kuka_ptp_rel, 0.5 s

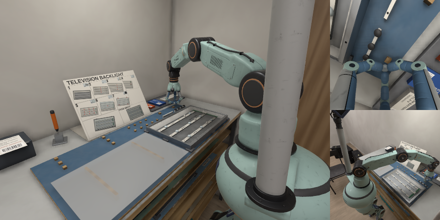R joints 31 64 46 2 68 -31, 557 -356 41, -7 0 -100, 100 0 -7, 11, tips 0 -14 132, 12 7 132, -12 6 132. Torso joints 287. Base. Camera -89 555 440, 58 -72 -37, -78 -63 1

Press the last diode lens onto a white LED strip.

PTP_REL {A1 -2.31, A2 -17.69, A3 36.46, A4 1.86, A5 -20.35, A6 0.54}
GRIP(0.0)
